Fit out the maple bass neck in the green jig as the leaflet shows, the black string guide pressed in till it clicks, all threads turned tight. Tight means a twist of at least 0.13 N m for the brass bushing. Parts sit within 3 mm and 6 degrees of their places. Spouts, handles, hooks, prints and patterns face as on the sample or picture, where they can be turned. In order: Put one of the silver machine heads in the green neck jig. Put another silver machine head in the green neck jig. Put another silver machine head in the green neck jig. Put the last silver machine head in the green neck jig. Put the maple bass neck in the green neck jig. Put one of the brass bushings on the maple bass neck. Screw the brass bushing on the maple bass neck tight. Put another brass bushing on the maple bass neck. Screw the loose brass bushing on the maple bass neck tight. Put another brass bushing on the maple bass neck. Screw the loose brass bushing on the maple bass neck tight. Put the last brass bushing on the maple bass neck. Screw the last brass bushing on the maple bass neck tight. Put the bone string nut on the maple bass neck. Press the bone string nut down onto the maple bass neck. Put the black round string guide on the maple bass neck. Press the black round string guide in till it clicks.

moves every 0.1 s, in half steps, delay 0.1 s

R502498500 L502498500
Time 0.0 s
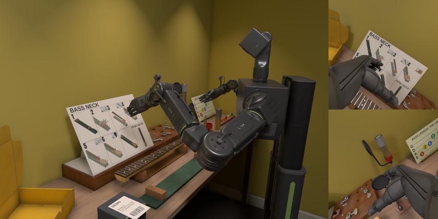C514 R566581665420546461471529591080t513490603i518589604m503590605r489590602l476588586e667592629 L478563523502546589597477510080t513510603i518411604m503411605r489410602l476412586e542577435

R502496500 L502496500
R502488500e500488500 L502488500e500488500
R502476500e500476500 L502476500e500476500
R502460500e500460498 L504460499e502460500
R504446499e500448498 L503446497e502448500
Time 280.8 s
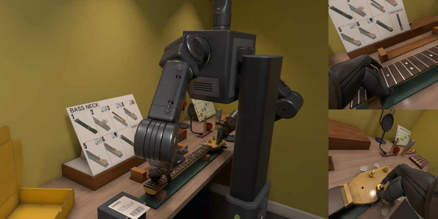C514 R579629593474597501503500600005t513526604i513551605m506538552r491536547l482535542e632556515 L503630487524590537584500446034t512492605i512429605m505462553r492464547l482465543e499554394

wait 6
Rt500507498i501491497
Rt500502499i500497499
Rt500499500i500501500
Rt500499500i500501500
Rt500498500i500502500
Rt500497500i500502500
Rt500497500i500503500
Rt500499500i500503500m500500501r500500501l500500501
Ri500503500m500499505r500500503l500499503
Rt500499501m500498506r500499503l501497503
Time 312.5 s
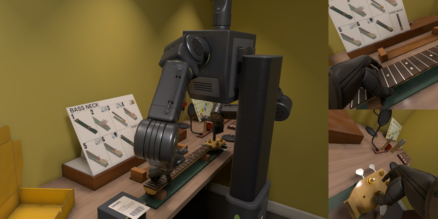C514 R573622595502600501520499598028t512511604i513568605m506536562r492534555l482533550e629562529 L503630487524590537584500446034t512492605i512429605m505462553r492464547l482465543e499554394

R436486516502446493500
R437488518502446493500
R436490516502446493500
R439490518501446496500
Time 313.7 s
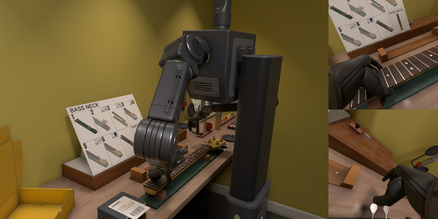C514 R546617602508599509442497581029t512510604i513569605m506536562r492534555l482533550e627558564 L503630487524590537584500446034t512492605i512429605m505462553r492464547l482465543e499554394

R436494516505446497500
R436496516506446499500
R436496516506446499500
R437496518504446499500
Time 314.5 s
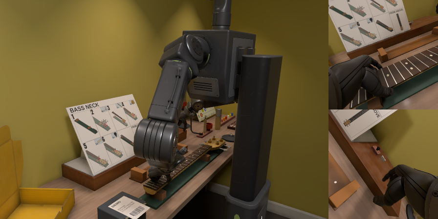C514 R524616608503598517406497533029t512510604i513569605m506536562r492534555l482533550e616551586 L503630487524590537584500446034t512492605i512429605m505462553r492464547l482465543e499554394

R438498516506446500500
R438498516504446501500
R440498515504446501500
R440498517506446500500
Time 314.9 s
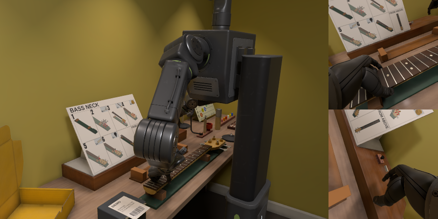C514 R514616611498598521400497505029t512510604i513569605m506536562r492534555l482533550e608548594 L503630487524590537584500446034t512492605i512429605m505462553r492464547l482465543e499554394

R440500517506446500500
R440500517507446502500
R440500515507446502500
R440500515507446502500
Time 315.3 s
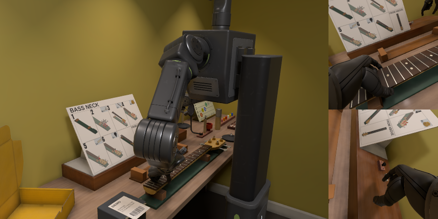C514 R505616613492597522403498477029t512510604i513569605m506536562r492534555l482533550e598546600 L502630487524590537584500446034t512492605i512429605m505462553r492464547l482465543e499554394

R438500516507444502500
R438500516507444502500
R438500516507444502500
R438500514507444502500
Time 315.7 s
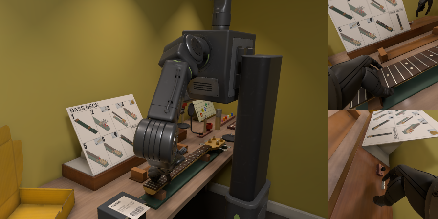C514 R497617616486597522411498453029t512510604i513569605m506536562r492534555l482533550e587548601 L502630487524590537584500446034t512492605i512429605m505462553r492464547l482465543e499554394

R438500514507446502500
R441500513507450502500
R447500512505456503500
R463498508504468501500
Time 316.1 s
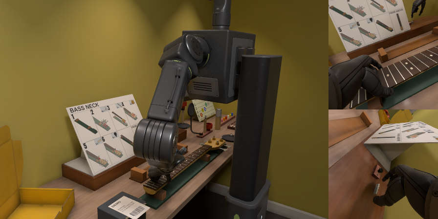C514 R486617619478596520431499428029t512510604i513569605m506536562r492534555l482533550e572550600 L502630487524590537584500446034t512492605i512429605m505462553r492464547l482465543e499554394

hold
hold
hold
hold
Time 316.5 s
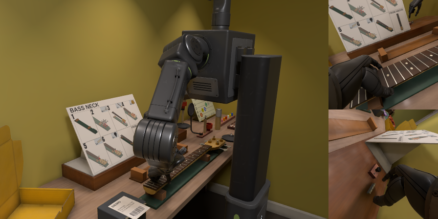C514 R481617620475595518441500419029t512510604i513569605m506536562r492534555l482533550e564550598 L502630487524590537584499446034t512492605i512429605m505462553r492464547l482465543e499554394

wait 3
R503498497
R503496497
hold
hold
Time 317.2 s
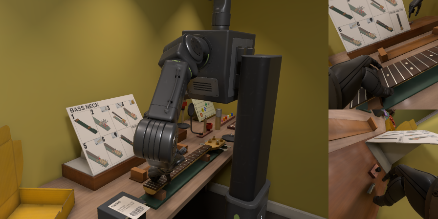C514 R481617620475595518442500419029t512510604i513569605m506536562r492534555l482533550e564550599 L502630487524590537584500446034t512492605i512429605m505462553r492464547l482465543e499554394

hold
R501510496
R500522492
R498532492499500502500
R496536493
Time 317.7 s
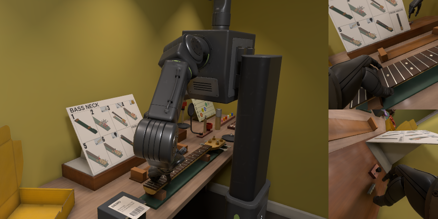C514 R481618619475595518442500419029t512510604i513569605m506536562r492534555l482533550e563551598 L502630487524590537584500446034t512492605i512429605m505462553r492464547l482465543e499554394

R495534497
R496532499
R494528501
R496524501
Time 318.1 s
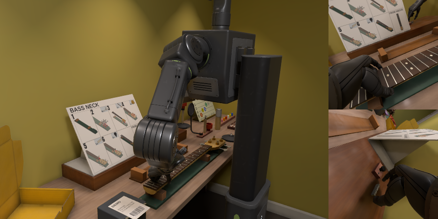C514 R480623619474595518441499419029t512510604i513569605m506536562r492534555l482533550e560553596 L502630487524590537584500446034t512492605i512429605m505462553r492464547l482465543e499554394

R496516501
hold
hold
hold
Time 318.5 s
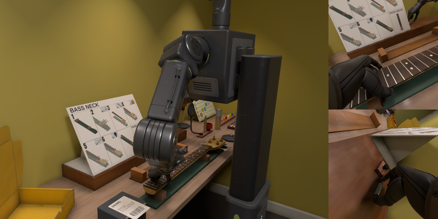C514 R479627619474595517442499419029t512510604i513569605m506536562r492534555l482533550e556553594 L502630487524590537584499446034t512492605i512429605m505462553r492464547l482465543e499554394

hold
Rt500503500i500497500
Rt500506500i500495500
Ri500495500
Rt500505500i500495500
Rt500504500i500495500
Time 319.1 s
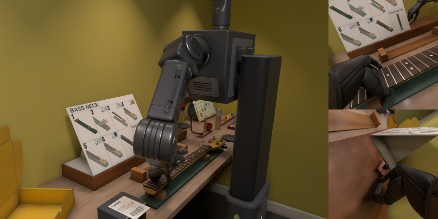C514 R479627619474595518441499419024t513514604i513565605m506536562r492534555l482533550e556553594 L502630487524590537584499446034t512492605i512429605m505462553r492464547l482465543e499554394

Rt500504500i500494500
Rt500501500i500497500
Rt501507499i501493499m500500499r500500499l500500499
Rt501512498i502488497m500500497r500500497l500500498
Rt501514497i502487496
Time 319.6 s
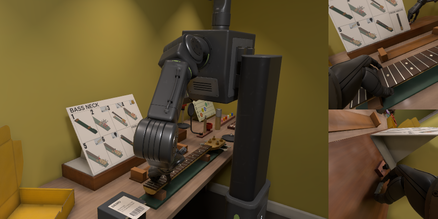C514 R479627619474595518441499419019t513517605i513561606m506536562r492534555l482533550e556553594 L502630487524590537584500446034t512492605i512429605m505462553r492464547l482465543e499554394

Rt501515497i501485497m500500497l501500498
Ri501486497m500500497r500500498l501500498
Rr500500498
Rm500500497r500500498l500500498
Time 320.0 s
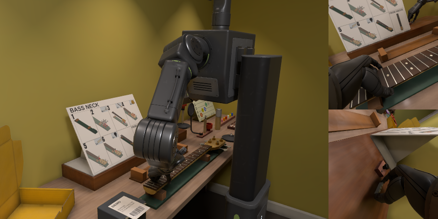C514 R479627619474595518441499419018t513518605i512560606m506536558r492534552l483533547e556553594 L502630487524590537584500446034t512492605i512429605m505462553r492464547l482465543e499554394

hold
Rm500500497r500500498l500500498
hold
R502496500
R505482497m500501499r500501498l500501499
R511466495502504500500
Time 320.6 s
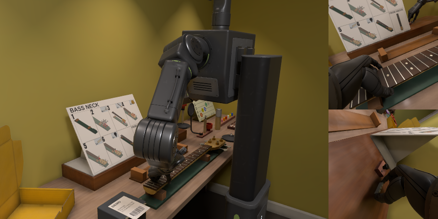C514 R479627619474595518441499419018t513517605i512560606m506536554r492534549l482533544e556553594 L502630487524590537584499446034t512492605i512429605m505462553r492464547l482465543e499554394

R529458486502514500500
R552456476502526500500
R575464464500538500500m500501499r499501499l500501499e638482532
R589474454498544500500
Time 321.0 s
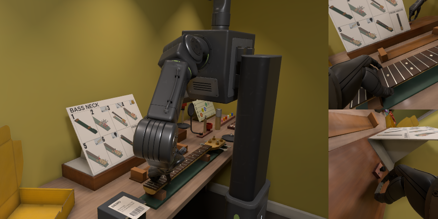C514 R482622618476595520437501422018t513517605i512560606m506537553r492535548l482534543e566553597 L502630487524590537584499446034t512492605i512429605m505462553r492464547l482465543e499554394

R597482450498548500500
R598488446498550500500
R600490445498552500500
R600492445497552503500
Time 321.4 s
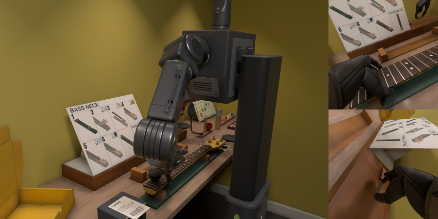C514 R496619612483595526420502440019t513518605i512560606m506538552r491536547l482535543e587548601 L503630487524590537584500446034t512492605i512429605m505462553r492464547l482465543e499554394

R600492445497552503500
R598492448497552503500
R598494448499552502500
R597496452499552502500
